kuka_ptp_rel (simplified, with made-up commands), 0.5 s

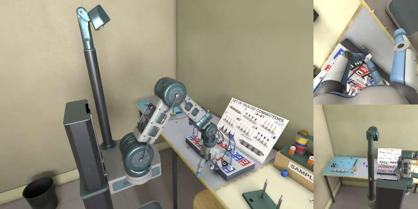R joints 104 -104 28 117 0 19 -89, 435 -156 48, 26 0 -97, 0 100 0, 9, tips 0 -15 157, 104 0 152, 0 14 157, -104 0 152. Torso joints 593. Base. Camera -102 -696 731, 35 85 -40, 91 -40 -5

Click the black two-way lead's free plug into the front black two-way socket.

PTP_REL {A1 -0.36, A2 0.35, A3 2.03, A4 0.11, A5 0.00, A6 -2.14, A7 0.01}
GRIP(0.0)
SET_thumb({thumb_x 0.0, thumb_y -1.4, thumb_z 0.3})
SET_index({index_x 5.7, index_y 0.0, index_z -3.7})
SET_middle({middle_x 0.0, middle_y 1.4, middle_z 1.3})
SET_ring({ring_x -6.7, ring_y 0.0, ring_z -5.1})
